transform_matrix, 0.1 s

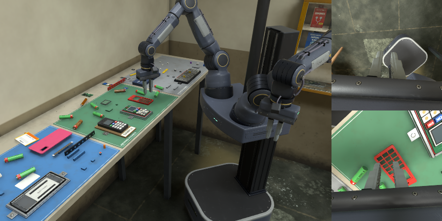R 454 -197 924, 0 0 -100, 97 25 0, 23. L 200 473 1024, 0 0 -100, 58 -82 0, 15. Base. Camera 772 1070 1535, -27 -83 -49, -95 31 1
right matrix: -0.254 0.967 0.003 0.454 0.967 0.254 0.003 -0.197 0.002 0.003 -1.000 0.924; gripper: 0.023
left matrix: 0.818 0.575 0.002 0.200 0.575 -0.818 -0.004 0.473 -0.001 0.005 -1.000 1.024; gripper: 0.015
base: 0.000 0.000 0.000

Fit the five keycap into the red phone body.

right matrix: 0.022 1.000 0.003 0.427 1.000 -0.022 0.001 -0.257 0.001 0.003 -1.000 0.924
left matrix: 0.818 0.575 0.004 0.200 0.575 -0.818 -0.003 0.473 0.001 0.005 -1.000 1.024
